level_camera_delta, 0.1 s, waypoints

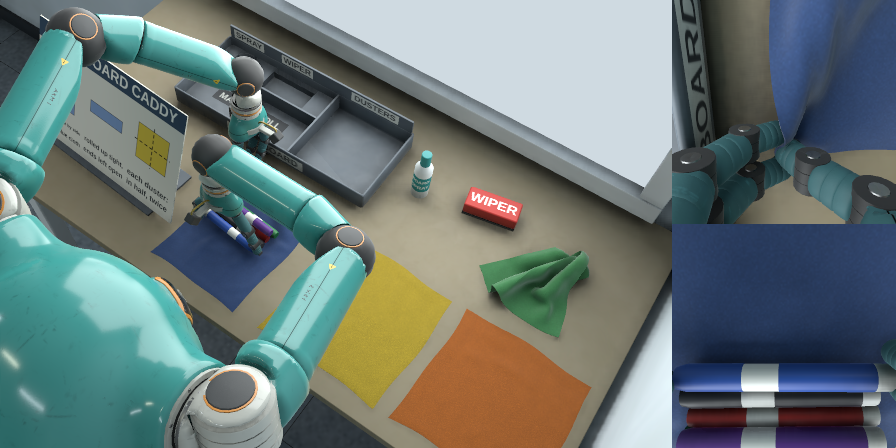R -178 1236 756, 1 100 0, -79 1 62, 126, tips 0 -76 145, 12 67 147, -12 73 145. L -145 1234 927, -2 100 -4, -61 -4 -79, 0, tips 0 3 145, 12 -5 148, -12 -1 146. Base. Camera 1264, 2 85 53, 100 -3 0

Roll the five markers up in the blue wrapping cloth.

R500490501500499500488t500502500i500500500m500495501 L500500500500500500500t500474484i500523487m500519489 B501500500
